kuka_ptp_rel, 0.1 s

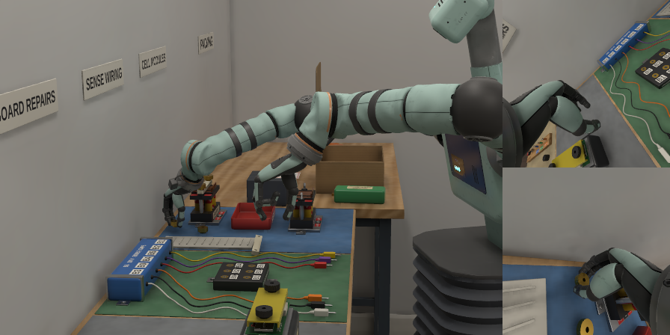R joints 89 50 -94 47 88 -76 110, 699 -412 27, 0 0 -100, 50 -86 0, 18, tips 12 24 104, 20 54 105, 5 55 105. L joints 110 78 -89 116 94 -70 79, 544 197 201, 0 0 -100, -99 17 0, 16, tips 12 -19 104, 13 -59 105, 5 -36 62. Torso joints 187. Base. Camera 760 1602 588, -12 -97 -21, -99 13 -2

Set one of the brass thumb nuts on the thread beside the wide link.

R: PTP_REL {A1 1.77, A2 2.93, A3 -0.96, A4 7.64, A5 -0.77, A6 -0.21, A7 1.18}
R: GRIP(3.3)
L: GRIP(16.3)
